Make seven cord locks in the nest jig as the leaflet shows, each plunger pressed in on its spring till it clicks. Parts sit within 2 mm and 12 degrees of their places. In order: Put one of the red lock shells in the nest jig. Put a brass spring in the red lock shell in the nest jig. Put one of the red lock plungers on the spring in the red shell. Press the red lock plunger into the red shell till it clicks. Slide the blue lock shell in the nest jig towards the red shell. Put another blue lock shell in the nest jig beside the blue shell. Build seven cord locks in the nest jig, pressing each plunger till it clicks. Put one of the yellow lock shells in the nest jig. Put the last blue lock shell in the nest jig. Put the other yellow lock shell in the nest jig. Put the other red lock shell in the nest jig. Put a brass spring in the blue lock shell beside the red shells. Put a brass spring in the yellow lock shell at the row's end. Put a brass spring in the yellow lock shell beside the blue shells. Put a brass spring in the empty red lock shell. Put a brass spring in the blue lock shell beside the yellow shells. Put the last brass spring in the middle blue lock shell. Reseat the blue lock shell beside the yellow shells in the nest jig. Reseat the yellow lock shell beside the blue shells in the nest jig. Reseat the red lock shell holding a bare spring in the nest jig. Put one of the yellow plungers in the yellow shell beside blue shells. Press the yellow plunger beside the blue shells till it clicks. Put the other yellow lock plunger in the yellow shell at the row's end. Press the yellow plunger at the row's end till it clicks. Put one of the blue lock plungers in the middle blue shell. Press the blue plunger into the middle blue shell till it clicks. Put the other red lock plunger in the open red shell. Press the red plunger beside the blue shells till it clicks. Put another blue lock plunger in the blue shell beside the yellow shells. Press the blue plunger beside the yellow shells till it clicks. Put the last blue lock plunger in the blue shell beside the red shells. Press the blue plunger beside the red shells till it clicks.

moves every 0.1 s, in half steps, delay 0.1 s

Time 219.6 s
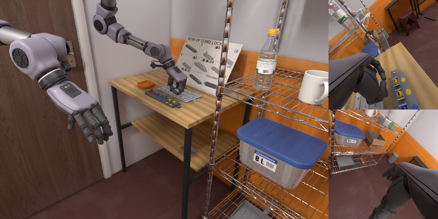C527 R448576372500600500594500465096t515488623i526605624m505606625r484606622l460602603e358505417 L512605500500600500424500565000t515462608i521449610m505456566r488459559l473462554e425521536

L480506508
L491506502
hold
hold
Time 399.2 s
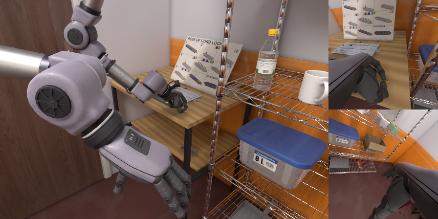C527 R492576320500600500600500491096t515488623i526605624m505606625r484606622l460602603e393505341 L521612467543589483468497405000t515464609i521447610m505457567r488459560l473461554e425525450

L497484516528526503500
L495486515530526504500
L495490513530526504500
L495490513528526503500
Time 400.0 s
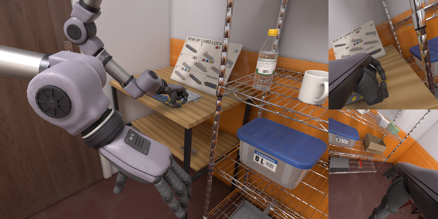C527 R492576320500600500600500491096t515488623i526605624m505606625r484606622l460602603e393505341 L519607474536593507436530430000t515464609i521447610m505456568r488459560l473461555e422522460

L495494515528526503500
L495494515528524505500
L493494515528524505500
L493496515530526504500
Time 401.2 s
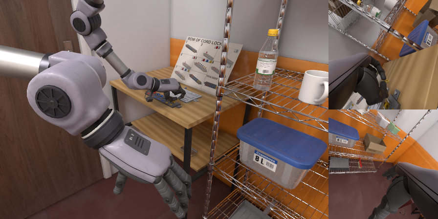C527 R492576320500600500600500491096t515488623i526605624m505606625r484606622l460602603e393505341 L515604486543579543411546504000t515464609i521447610m505456568r488459560l473461555e423515480

L493498515528526503500
L493498515528526503500
L493500517528524505500
L493500517529524506500
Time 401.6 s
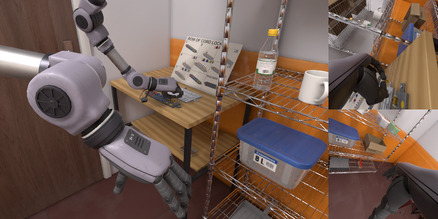C527 R492576320500600500600500491096t515488623i526605624m505606625r484606622l460602603e393505341 L514603489549572549413541527000t515464609i521447610m505456568r488459560l473461555e424514484

L493500515530526504500
L493498517530526504500
L493500517528526505500
L493500517528526505500
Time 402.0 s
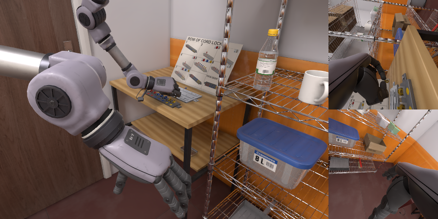C527 R492576320500600500600500491096t515488623i526605624m505606625r484606622l460602603e393505341 L513603492557562554419531550000t515464609i521447610m505456568r488459560l473461555e425511489

L493500517526524505500
L493500515524520502500
L496500511518516501500
L499500508514512503500
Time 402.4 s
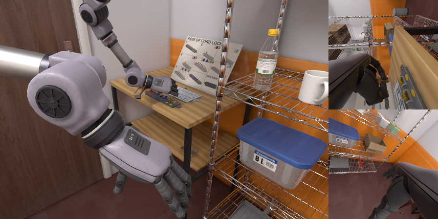C527 R492576320500600500600500491096t515488623i526605624m505606625r484606622l460602603e393505341 L512602496564553555428518567000t515464609i521447610m505456568r488459560l473461555e427509494

L499500506
L500500502504502501500
hold
hold
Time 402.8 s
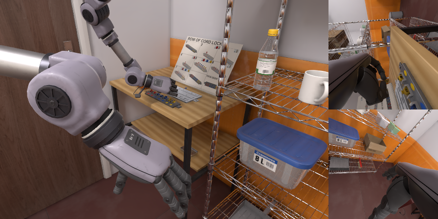C527 R492576320500600500600500491096t515488623i526605624m505606625r484606622l460602603e393505341 L512602496566551555431513571000t515464609i521447610m505456568r488459560l473461555e428508496

hold
L500508500
L500518500
L500522500
L500522500
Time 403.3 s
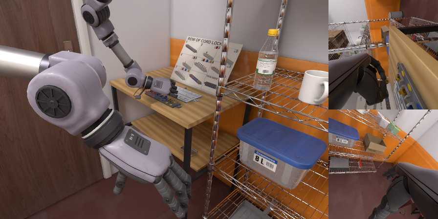C527 R492576320500600500600500491096t515488623i526605624m505606625r484606622l460602603e393505341 L512605496566551555431514571000t515464609i521447610m505456568r488459560l473461555e428509495

L500518500
L500514500
L500510500
L500508502
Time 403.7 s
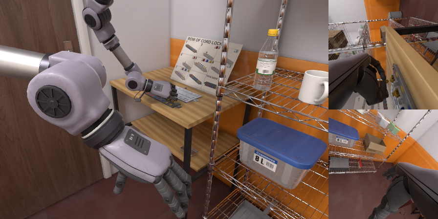C527 R492576320500600500600500491096t515488623i526605624m505606625r484606622l460602603e393505341 L512608496566551555431514571000t515464609i521447610m505456568r488459560l473461555e430512493

hold
L500500500
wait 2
L500500500500498500500
L500500500500496500500
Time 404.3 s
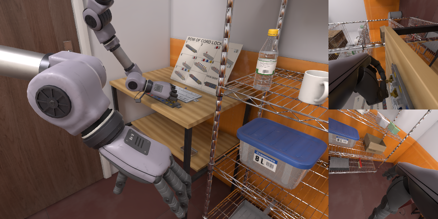C527 R492576320500600500600500491096t515488623i526605624m505606625r484606622l460602603e393505341 L512609497566551555431514571000t515464609i521447610m505456568r488459560l473461555e430513492

hold
hold
hold
L500502500
L500504500
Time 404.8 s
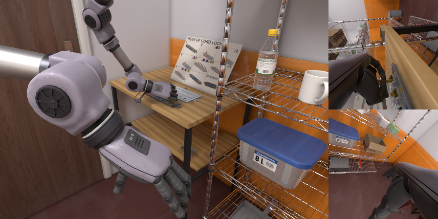C527 R492576320500600500600500491096t515488623i526605624m505606625r484606622l460602603e393505341 L512609497565551556429514569000t515464609i521447610m505456568r488459560l473461555e430513492

L500504498t501496498i500502499
L500504500
L500504500
L500504500t501497499i500502499
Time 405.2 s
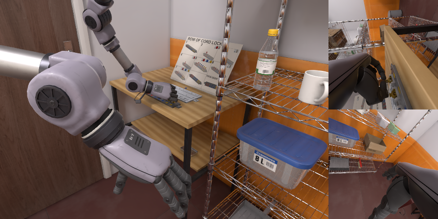C527 R492576320500600500600500491096t515488623i526605624m505606625r484606622l460602603e393505341 L512609496565551556429514569000t515463608i521447610m505456568r488459560l473461555e430514491

Lt500499500i500501500
Lt500501500i500500499
Li500499500
Lt500502500
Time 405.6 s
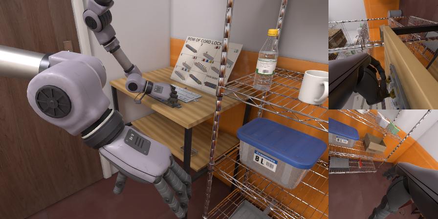C527 R492576320500600500600500491096t515488623i526605624m505606625r484606622l460602603e393505341 L512610496565551556429514570000t515463609i521447610m505456568r488459560l473461555e431514491

Lt500503500i500496500m500500501r500500501l500500501
Lt500504500i500494500m500500504r500501503l500501503
Lt500502500m500500505r500501504l500501504
Lm500500505r500501504
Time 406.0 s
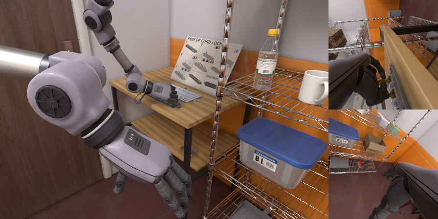C527 R492576320500600500600500491096t515488623i526605624m505606625r484606622l460602603e393505341 L512610496565551556429514569001t515466608i522443610m505457569r489459561l473462556e431514491

Lt500499500r500500503l500500502
hold
hold
L500486500498498500500
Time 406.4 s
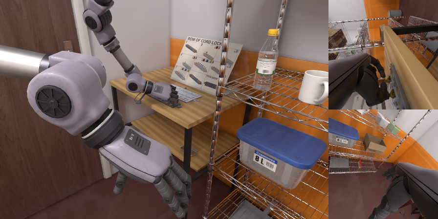C527 R492576320500600500600500491096t515488623i526605624m505606625r484606622l460602603e393505341 L512610496565551556429514569003t515467608i522440610m505457574r489460566l473462559e431514491

L500472500496496501500
L498466500487484504500
L498468500475472503500
L499472496465460504500
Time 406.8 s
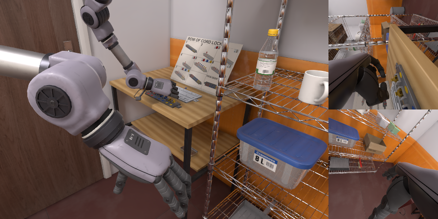C527 R492576320500600500600500491096t515488623i526605624m505606625r484606622l460602603e393505341 L512605497560556557424517563003t515466608i522440610m505457574r489460566l473462559e428511493

L498478498460454505500
L498484498458450506500
L498488498456450506500
L498492500456450506500
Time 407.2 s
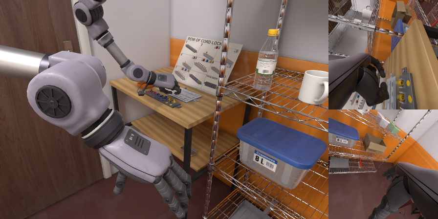C527 R492576320500600500600500491096t515488623i526605624m505606625r484606622l460602603e393505341 L511601496538575554408526528003t515466608i522440610m505457574r489460566l473462559e423508491

L498496502458450506500
L498498502458450506500
L500500502458448506500
L497504504458448506500
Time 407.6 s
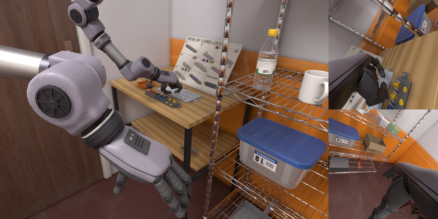C527 R492576320500600500600500491096t515488623i526605624m505606625r484606622l460602603e393505341 L509601496514593534405522479003t515466608i522440610m505457574r489460566l473462559e418509483

L497508504460450507500
L495514503462454507500
L497520504466458506500
L497524504475468505500
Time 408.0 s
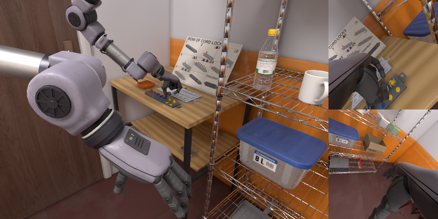C527 R492576320500600500600500491096t515488623i526605624m505606625r484606622l460602603e393505341 L508604495503599511415509448003t515466608i522440610m505457574r489460566l473462559e419512480

L498526502481478505500
L498518502489488502500
L500510500
hold
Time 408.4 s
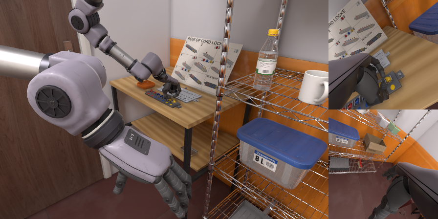C527 R492576320500600500600500491096t515488623i526605624m505606625r484606622l460602603e393505341 L508608495500600500423500436003t515466608i522440610m505457574r489460566l473462559e421514479

hold
hold
L500508502
L500516500
L500514500
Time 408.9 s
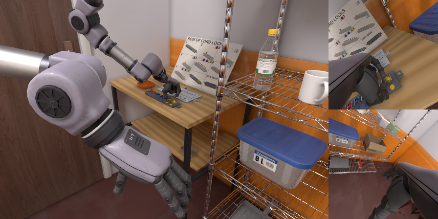C527 R492576320500600500600500491096t515488623i526605624m505606625r484606622l460602603e393505341 L508609495500600500423500436003t515466608i522440610m505457574r489460566l473462559e421515478

L500508500
L500506502
L500506500
L500508500
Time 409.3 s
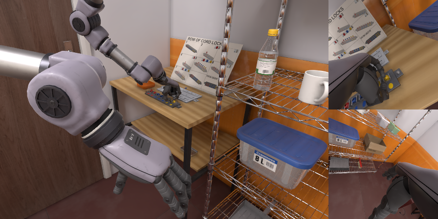C527 R492576320500600500600500491096t515488623i526605624m505606625r484606622l460602603e393505341 L507611495500600500423500436003t515466608i522440610m505457574r489460566l473462559e422516477

L498512502
L496514501500500502500
L494516499
L492518499
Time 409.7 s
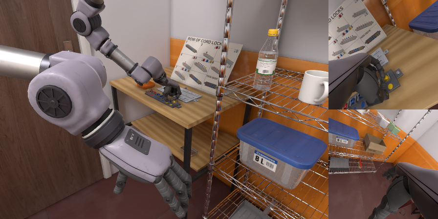C527 R493576321500600500600500491096t515488623i526605624m505606625r484606622l460602603e393505341 L508612496501600500423500436002t515466608i522443607m505457574r489460566l473462559e423517477

L492520499i500497504
Li500496505
Li500495507
Li500493508
